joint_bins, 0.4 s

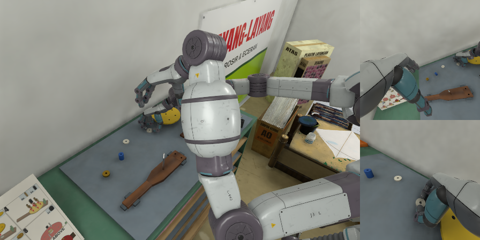R joints 95 23 -76 61 65 -43 41, 973 -14 832, -4 37 -93, 100 10 0, 11, tips 25 35 133, 26 79 136, 8 54 84. L joints 94 36 -24 105 47 -115 31, 758 266 1248, 0 0 -100, -100 0 0, 119, tips 21 14 152, 30 -130 154, 6 -130 154. Torso joints 441. Base. Camera 499 808 1677, 27 -73 -63, -92 -39 7

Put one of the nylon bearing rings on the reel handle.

129 128 128 129 128 127 128 0 128 128 128 128 128 128 128 129 129 128 128 128 128 128 128 128 255 128 128 128 128 128 128 128 128 128 128 128 128 128
